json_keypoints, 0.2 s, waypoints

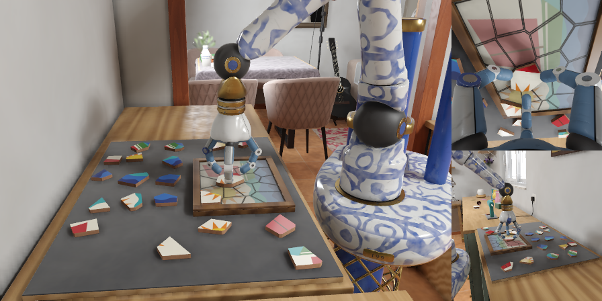R 234 -292 41, 0 -1 -100, 20 98 -1, 50, tips 0 -34 137, 28 16 134, -29 16 136. Base. Camera 941 0 407, -85 -37 -37, -39 92 0
{"arm": {"points": [234.7, -291.1, 161.3, 227.2, -326.9, 41.7, 241.1, -257.9, 40.9], "thumb": [0.0, -34.0, 137.0], "index": [28.0, 15.9, 133.5], "middle": [-29.1, 16.3, 135.7]}, "base": [0.0, 0.0, 0.000]}

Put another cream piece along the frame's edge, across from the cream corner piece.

{"arm": {"points": [234.1, -302.2, 170.1, 225.5, -339.9, 50.5, 241.5, -267.1, 49.7], "thumb": [0.0, -35.1, 136.7], "index": [31.1, 18.4, 136.5], "middle": [-30.1, 17.7, 136.4]}}
